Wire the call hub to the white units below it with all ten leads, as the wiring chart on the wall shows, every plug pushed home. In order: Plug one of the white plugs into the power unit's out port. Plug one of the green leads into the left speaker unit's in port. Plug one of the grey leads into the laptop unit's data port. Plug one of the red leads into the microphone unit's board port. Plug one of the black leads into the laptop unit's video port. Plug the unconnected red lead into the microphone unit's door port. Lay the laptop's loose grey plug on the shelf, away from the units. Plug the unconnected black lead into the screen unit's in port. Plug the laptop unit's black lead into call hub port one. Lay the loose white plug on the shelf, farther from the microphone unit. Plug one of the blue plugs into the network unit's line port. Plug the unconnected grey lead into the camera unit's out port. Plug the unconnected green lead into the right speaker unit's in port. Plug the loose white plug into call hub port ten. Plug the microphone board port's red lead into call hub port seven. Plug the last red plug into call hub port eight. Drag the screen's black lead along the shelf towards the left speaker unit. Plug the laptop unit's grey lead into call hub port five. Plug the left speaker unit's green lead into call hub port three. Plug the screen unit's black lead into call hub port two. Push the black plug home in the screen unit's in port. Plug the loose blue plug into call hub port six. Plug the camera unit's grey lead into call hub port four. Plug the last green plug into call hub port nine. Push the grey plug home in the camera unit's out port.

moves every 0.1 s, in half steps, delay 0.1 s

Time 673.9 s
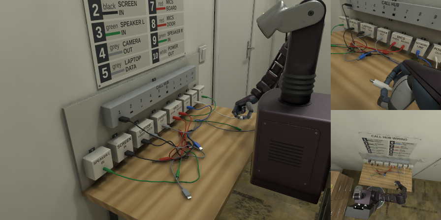C524 R576622491479587456410500543002t514528590i515547591m506538552r491536547l482535543e620528471

R454498584502540499500
R440488611502558499500t502513494i503488493e494520520
R431472626502572499500t502515492i503486491e490512516
R431458626502580499500t502517490i503484489e481502511
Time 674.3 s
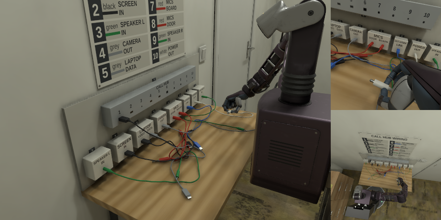C524 R568621507469587462423501564002t514528590i515547591m506538552r491536547l482535543e618531474

R436444617502584499500t503519488i504482487
R447438598503584501500t504521487i504481486
R456436581503580501500t505523485i505479484
R469442557503568501500e504504503
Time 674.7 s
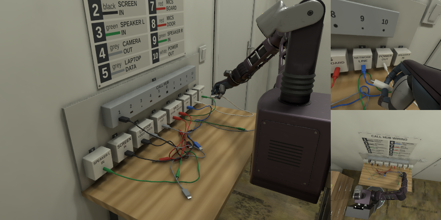C524 R554610533453587488476501597001t514529590i516547591m506538552r491536547l482535543e612529476

R478446542502560499500e512514507
R483448530502556499500e513518509
R488450521502556499500e497510508
R489454514502554499500e486502507
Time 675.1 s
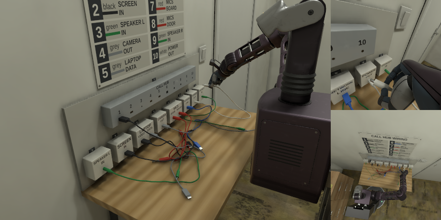C524 R550599542452588508517500598001t514529590i516547591m506538552r491536547l482535543e613530477

R493458508500548500500e478498506
R496466502500540500500e480496505
R499474498502530499500t503518489i504483488r500501500e484496503
R498484496502520499500t503514492i503487491m500500499r500501499l500501499e488498503
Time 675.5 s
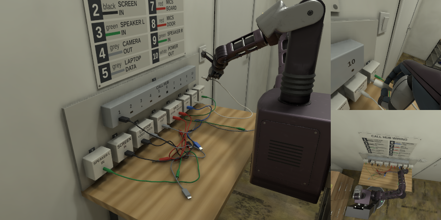C524 R549592544457588523548501588001t514529590i516547591m506538552r491536547l482535543e609530477

R498492496t502511495i502490494
hold
Rm500500501l500500501
hold
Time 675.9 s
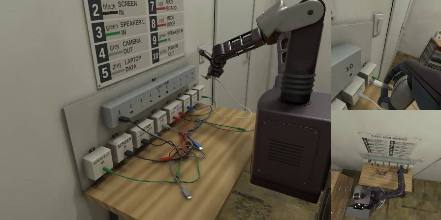C524 R549590544459588526553500585002t514529590i517547592m506538552r491536546l481536542e608530478

hold
hold
hold
hold
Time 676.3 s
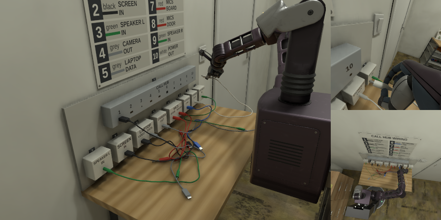C524 R549590544459588525553500585002t514529590i517547592m506538553r491536546l481536543e608530478

hold
hold
hold
hold
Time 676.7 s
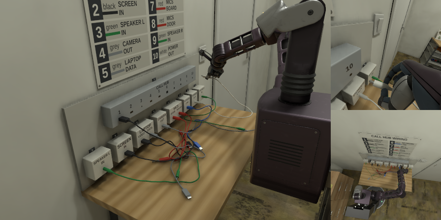C524 R549590544459588525553500585002t514529590i517547592m506538553r491536546l481536543e608530478

hold
R492504502496510497500
R482510509494520496500
R472516511490530494500
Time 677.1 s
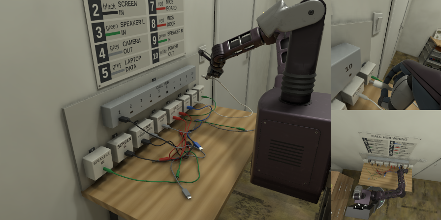C524 R548591545461588526556501583002t514529590i517547592m506538553r491536546l481536543e607529478

R467518514490532494500t503512494i501488493r500500501
R463514515493524494500t504515492i502486491e429518518
R467510518496514497500t504517490i502484489e450528521
R479504512499508498500t504519488i504482487e476522514
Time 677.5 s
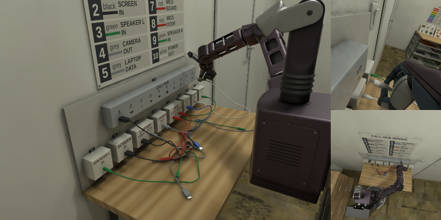C524 R541594548470591527571503571001t514529590i515547592m506538553r491536547l481536543e591530481

Rt504521487i505481485
Ri504481486
Rt503516491i504485490m500500499r500500499l500500499
Rt502511495i502489494
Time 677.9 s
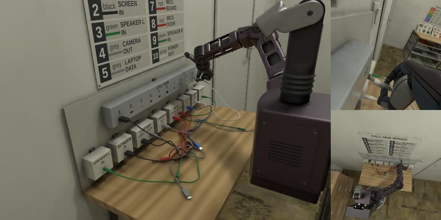C524 R540595549471592527572502569001t515529590i516547592m506538553r491536547l481536543e588533483

hold
Rl501500500
Ri501489493m500500501
hold
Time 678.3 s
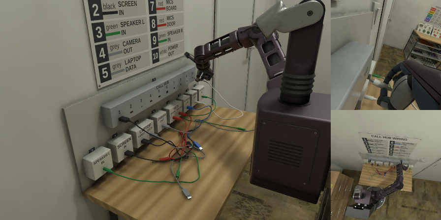C524 R540595549471592528572502569002t515529590i517547592m506538552r491536546l481536542e588533483

hold
hold
hold
hold
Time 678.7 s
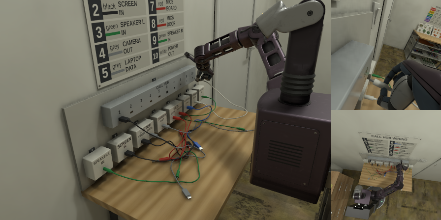C524 R540595549471592528572502569002t515529590i517547592m506538553r491536546l482536542e588533483

hold
hold
hold
hold
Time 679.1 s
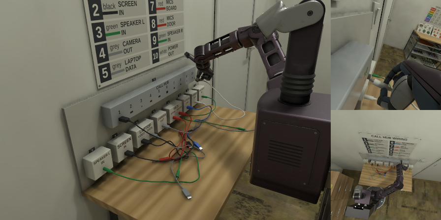C524 R540595549471592528572502569002t515529590i517547592m506538553r491536546l482536542e588533483

hold
hold
R499498498500492500500
R497498499502484499500
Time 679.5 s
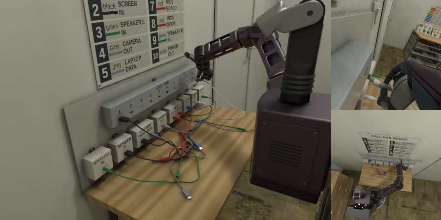C524 R540595549470592527572502569002t515529590i517547592m506538553r491536546l482536542e588533483

R495498503502482499500
R493496503502484499500
R489496505502490499500
R488498503
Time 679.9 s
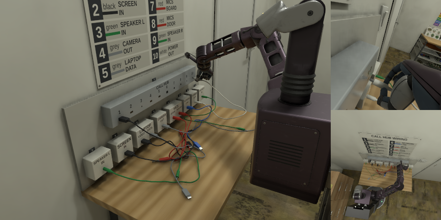C524 R539594550468591525563501577002t515529590i517547592m506538553r491536546l482536542e590533483

R492500502
R494498501501500502500i502487491r500500501
R496498500t503514493i502485490
Rt503517491i503484488
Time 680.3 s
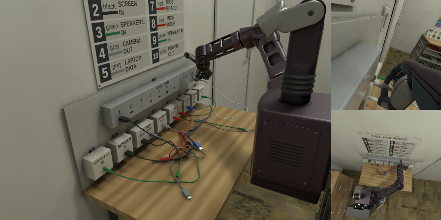C524 R538594551468591525563501578002t514529590i516547592m506538553r491536547l482536542e589534483

R497500499t504519489i504482486
Rt504521487i505480484
Rt505522485i505479482
Rt505522486
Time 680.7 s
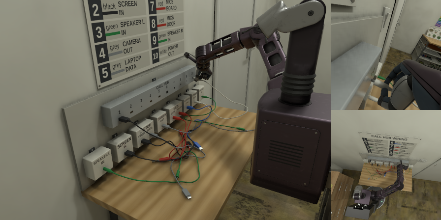C524 R538594551467591525563501578001t514529590i516547592m506538553r491536547l482536542e589534483

hold
Ri505479483
hold
hold
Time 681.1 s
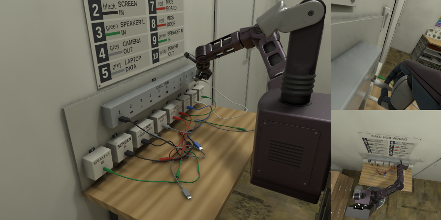C524 R538594551467591525563501578001t514529590i516547591m506538553r491536547l482536542e589534483

hold
R498494501501494497500t504520487i505480484
R498490501501488497500t504516491i504484488
R498492501502490499500t503513493i503486491
Rt503511495i502488493
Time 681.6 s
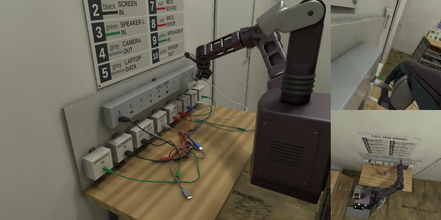C524 R538594551468591524561500579001t514529590i516547591m506538553r491536547l482536542e590534483

Rt503510496i502490494
Rt503509496
Rt502508496i500491494
Rt502508497
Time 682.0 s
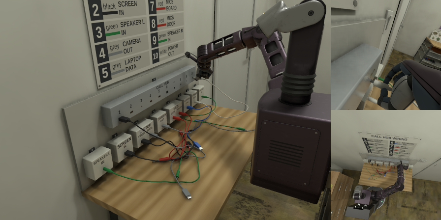C524 R538593551467591524558500581002t514528590i517547592m506538553r491536547l482536542e591534483

Rt502508497i501492495
Ri502491495l500499501
Rt503516492i503485490m500499501r500500501
Rt504523485i505479483
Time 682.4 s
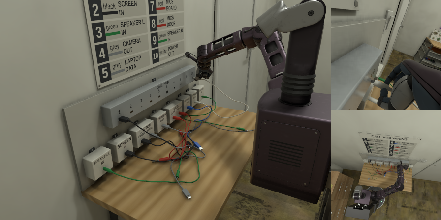C524 R538593551467591524558500581002t514528590i515547592m506538553r491536547l482535542e591534483

R491498500498504501500t505523485
R484498503496508502500t505523485i505479482r500500499
R478498506496510502500m500501499
R475500508497510504500i505479483
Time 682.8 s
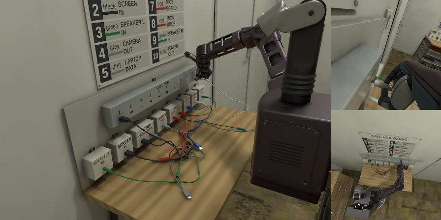C524 R537593552467591524561501580000t513529590i516547591m506537554r492536548l481535543e589534484

R477500507497506504500
hold
R484500503
hold
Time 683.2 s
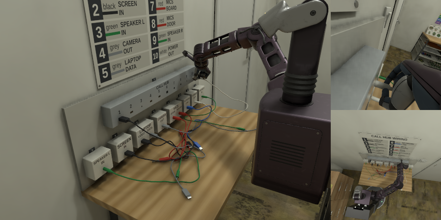C524 R536593552467591523564504576000t512530589i516547591m506538553r492536547l481535543e586535484

hold
hold
R489500501t505520488i504481487
R493500499t502509496i502491496
R496500497t500499500i500500501
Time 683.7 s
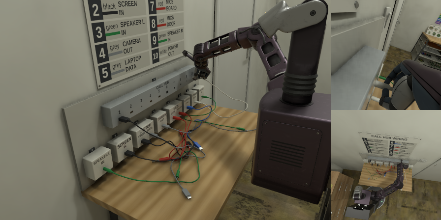C524 R536593552467591523564504577000t512530589i516547591m506538553r492536547l481535543e586535484

R498500496t500497500i499502500
Rt500495501i498503499
R503498496t501493501i499507499m500499504r500498502l500500501
R518492487t502495501i498507499m500498506r500497503l501499504
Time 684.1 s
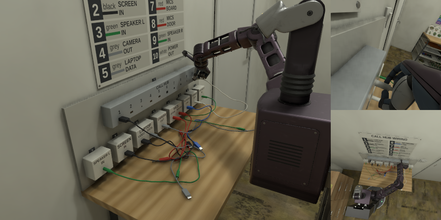C524 R535593552466591523564504577007t512526590i515551592m506538553r492536547l481535543e587534484

R538484473t502499500i499505500m500498506r500499505l500499503
R562476457500502500500i500501500m500500505
R575472449t501501500m499501504r500499503l500500501
R570476451r500499503l501500501
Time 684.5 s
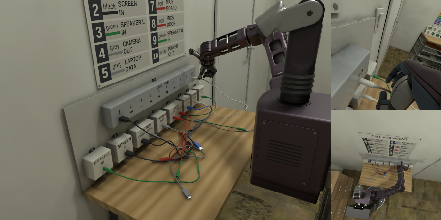C524 R542591548467591523564504577011t514523590i514557591m506536560r492534552l481534546e596532482

R553482462r500500502l501500501
R527490478l500500501
R509496491r500501501l500500501
Rr500500501l500500501
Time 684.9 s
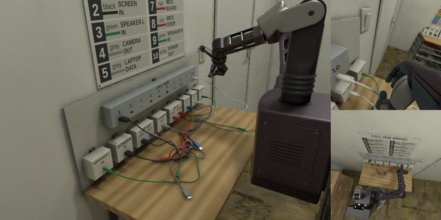C524 R553587540466591524564504576011t514523591i515556591m505537562r492534554l482534548e609530477

Rl500500501
R499498498l500500501
Rt500499501i499501502
Rt500494507i498507509
Rt500482513i498519513
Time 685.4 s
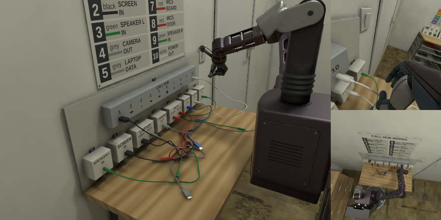C524 R554587540467591523565504576012t514523591i514557593m505537562r492534555l482534549e609530477

Rt501474511i499526509
Rt499475505i500522503l501499501
Ri501513499
Rt498492499
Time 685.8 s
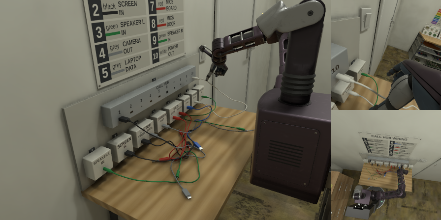C524 R554587540467591523565504576051t514497604i512584605m505537562r492534555l482533549e609530477

Ri500501500
hold
R503494496t500512501i500488501
R506488493t500512501
R511484490t500514500i500486500
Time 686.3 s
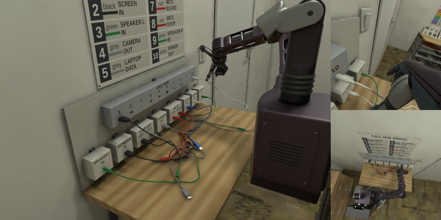C524 R554586540467591523565504576050t513496605i513581605m505537562r492533556l482533550e609530477

R513480490t500511500i500487500
R509484491t500513500i500486500
Rt500514500i500488500
Rt500505500i500496500
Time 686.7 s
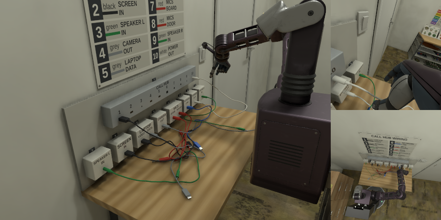C524 R556583539467591523565504576026t512512604i513564605m505537562r492533556l482533550e612529475

Rt501517497i501484497m501500498r500501498l500500498
Rt500502500i500497500m501500500r500501500l500501500
Rt500502500i500498500m500500501l500500501
R501500497t499496501i499505501r500500501l500500501
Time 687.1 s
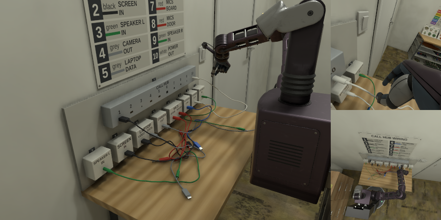C524 R556583539467591523565504576011t513522604i513555604m506537561r492534555l482533549e612529475

R507508501502502499500
R526526508506508499500t500499500
R548552513513514500500e512506501
R567574510516518501500e514504498
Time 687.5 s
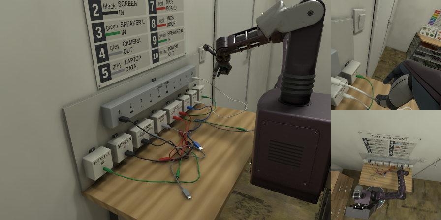C524 R559587540468591527567502574015t512520604i513558605m505537562r492534556l482533550e613530476

R576582501514518502500e514502496
R573580490511516504500e514506498
R556560487506510504500e513504498
R532536487504506503500e506504499
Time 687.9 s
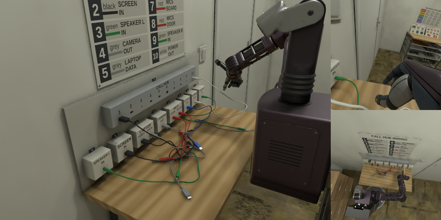C524 R574603541470587539575497566015t512520604i513558605m505537562r492534556l482533550e616530475

R512514492
hold
hold
B500501500
B502507500
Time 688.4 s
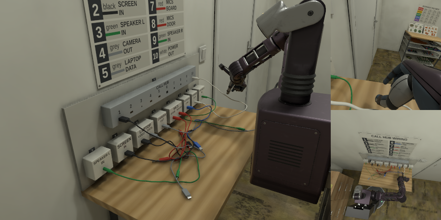C524 R577606540470586540576497565015t512520604i513558605m505537562r492534556l482533550e617531475

B505518500
B509530500
B512541500
B515550500
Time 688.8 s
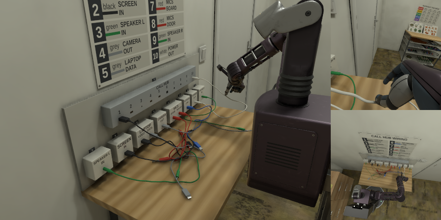C524 R572606536470586540576497565015t512520604i513558605m505537562r492534556l482533550e612531470

B517558499
B519564499
B520567499
B520567500
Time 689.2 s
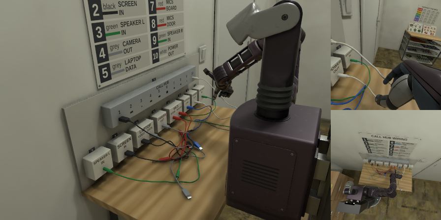C524 R554606520470586540576497564015t512520604i513558605m505537562r492534556l482533550e594531455

B519566500
B518562500
B516556499
B514549499
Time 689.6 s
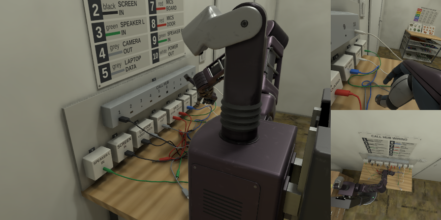C524 R533606501470587540576497564015t512520604i513558605m505537562r492534556l482533550e573531437

B512539500
B509529500
B505517500
hold
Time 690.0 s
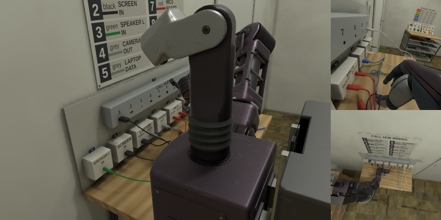C524 R519606490470587540577496564015t512520604i513558605m505537562r492534556l482533550e560531425

R504500500
hold
hold
R496496495500500500500
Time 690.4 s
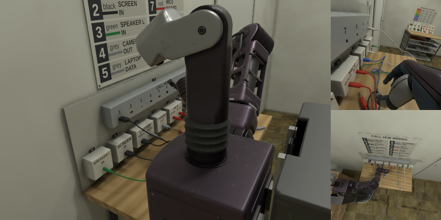C524 R519606489470587540577497564015t512520604i513558605m505537562r492534556l482533550e559531424

hold
hold
R499500498
hold
